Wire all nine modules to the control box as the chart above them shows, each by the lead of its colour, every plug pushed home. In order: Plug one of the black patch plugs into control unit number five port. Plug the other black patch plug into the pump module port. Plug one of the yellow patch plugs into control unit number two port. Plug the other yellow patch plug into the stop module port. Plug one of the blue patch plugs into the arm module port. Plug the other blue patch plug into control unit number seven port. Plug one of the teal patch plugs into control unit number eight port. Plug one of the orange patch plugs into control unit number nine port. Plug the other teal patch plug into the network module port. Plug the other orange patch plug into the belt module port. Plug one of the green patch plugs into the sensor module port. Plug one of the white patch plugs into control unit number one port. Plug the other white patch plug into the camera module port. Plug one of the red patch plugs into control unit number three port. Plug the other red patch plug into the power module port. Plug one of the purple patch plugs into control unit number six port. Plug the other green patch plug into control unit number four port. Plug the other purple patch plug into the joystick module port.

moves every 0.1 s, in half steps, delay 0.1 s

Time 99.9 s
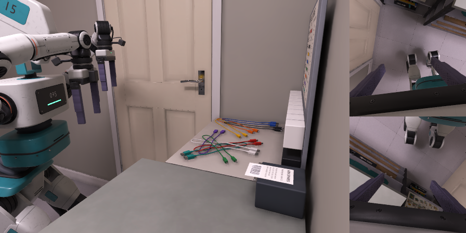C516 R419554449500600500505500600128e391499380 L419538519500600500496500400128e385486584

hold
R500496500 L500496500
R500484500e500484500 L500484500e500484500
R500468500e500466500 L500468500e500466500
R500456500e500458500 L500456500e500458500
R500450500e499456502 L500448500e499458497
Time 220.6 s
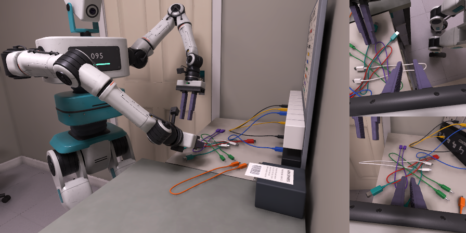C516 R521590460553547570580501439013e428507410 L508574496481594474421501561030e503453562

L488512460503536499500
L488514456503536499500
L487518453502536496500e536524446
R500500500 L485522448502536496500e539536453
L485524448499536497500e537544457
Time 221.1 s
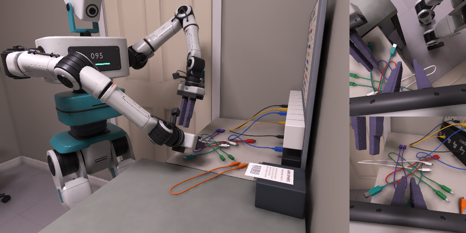C516 R522590460554547570580500439013e429509411 L504578484475596485447500585030e513458547

L484524450499536497497e532546455
L486522451499534497500e524536447
L485524453501534498500e517530438
L487520460501530498497e515532450
L490516468499522497500e510526465
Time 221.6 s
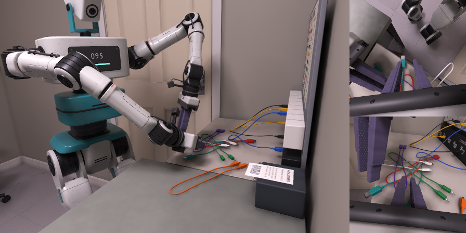C516 R521590461554547570579500439013e429509411 L499585470474596495478499598030e521469531

L495510481498514499497
L499504493498506499497
hold
hold
hold
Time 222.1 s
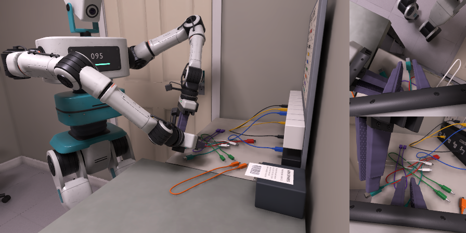C516 R521590461554547570580500439013e429509411 L499587467474597496487500599027e522473526

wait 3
L499500502
hold
hold
R500510504500504500500 L498514499500504500500
R503518508500506500500 L496530498500508500500
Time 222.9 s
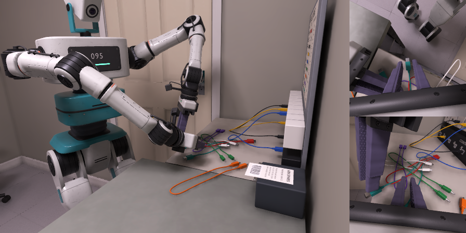C516 R522590461554547570579500439013e429509411 L498587467474597496487500599027e522473526

R501522507500504500500e495524496 L496532498500508500500
R499518502e495522496 L496526498
R500510500e496512498 L498522499
R500504500 L502520501
L502512501
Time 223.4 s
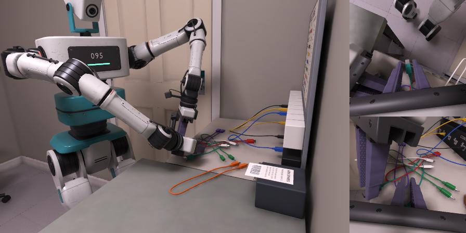C516 R522595462556547568578500437013e428514410 L498595467474597498492500600027e523477522

hold
hold
R500500500500500500487 L498500499500500500473
hold
hold
hold
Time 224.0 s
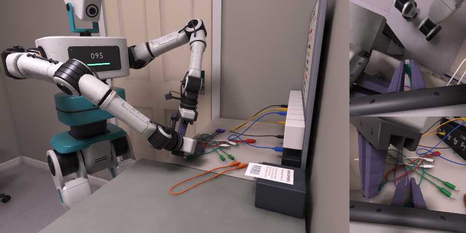C516 R522595462556547568578500437013e427514410 L498596467474597498492500600015e523477521

hold
hold
hold
hold
L507488503500504500500
L517478507500508500500
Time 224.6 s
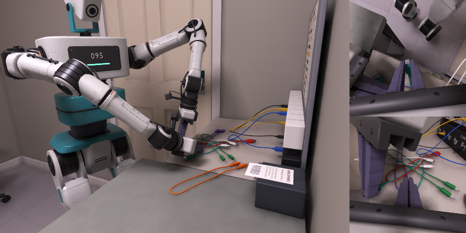C516 R522595462556547568578500437002e427514410 L498595467474597498492500600015e523477522

L524484510500510500500
L528496512502512501500
R500500500 L533500509502512501500
L535502510500512500500
L537502511499512497500
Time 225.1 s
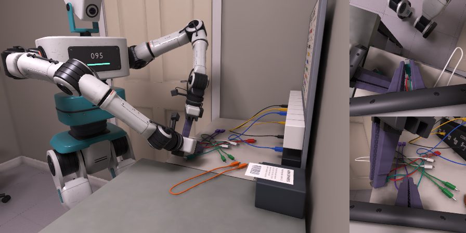C516 R522595462556547568578500437002e427514410 L504593469474596501501500600015e524478525

L537500511499510497500
L533500509501510498500
L529502508500510500500
L524506506500506500500e505516509
L518508503
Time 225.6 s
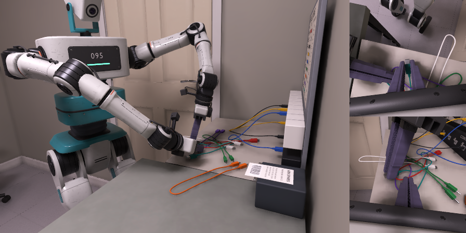C516 R522595462556547568578500437002e427514410 L514593472474597503512500599015e525480528

L512506503
hold
hold
L507500503500508500500
L516500504500516500500
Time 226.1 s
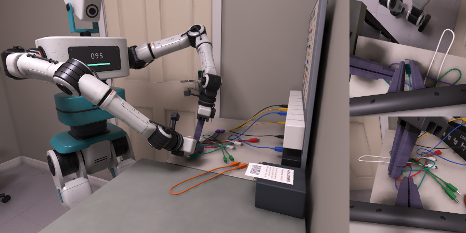C516 R522595462556547568578500437002e427514410 L516594472474597503512500599015e526482529

L518500503501518498500
L516502504500518496500
L512502503
L508502501501502498510
L504502500500500500507
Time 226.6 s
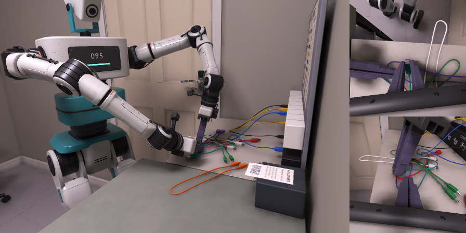C516 R522595462556547568578500437002e427514410 L520594473477597506526500596015e526483528

L500500500
hold
L500496500
L507476499
L517458496501502498495
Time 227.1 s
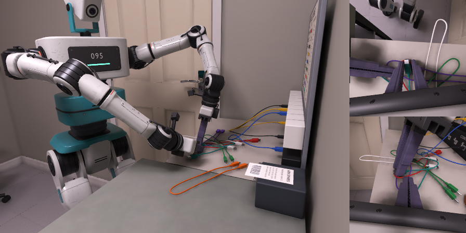C516 R522595462556547568578500437002e427514410 L520594473477597506526500596022e526483528

L545468486499510493500
L569488479496516488497
L568502478496516488500
L551502482496512490500
L525500491
